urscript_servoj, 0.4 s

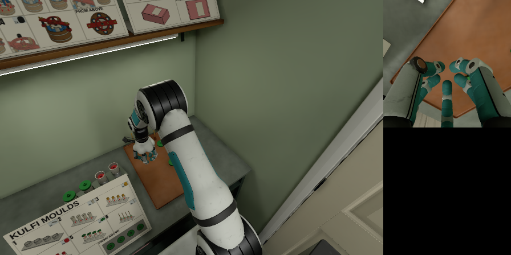R joints 1 44 95 1 41 100, 631 -11 125, 0 1 -100, -20 -98 -1, 24, tips 0 -20 146, 19 -6 146, 12 16 146, -12 16 147, -19 -6 146. Torso joints 781. Base. Camera 11 139 912, 59 -42 -69, -57 -82 0
servoj([0.0237, 0.7682, 1.6512, 0.0094, 0.7211, 1.7416])
rq_move(216)
set_thumb([0.000, -0.020, 0.146])
set_index([0.019, -0.006, 0.146])
set_middle([0.012, 0.016, 0.146])
set_ring([-0.012, 0.016, 0.147])
set_little([-0.019, -0.006, 0.146])
set_torso([0.781])
set_base([0.000, 0.000, 0.0000])

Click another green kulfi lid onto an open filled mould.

servoj([0.1893, 0.8099, 1.6594, 0.0005, 0.6781, 1.6400])
rq_move(217)
set_index([0.019, -0.006, 0.147])
set_middle([0.012, 0.016, 0.147])
set_ring([-0.012, 0.017, 0.147])
set_little([-0.019, -0.006, 0.147])
set_base([0.000, 0.000, 0.0001])
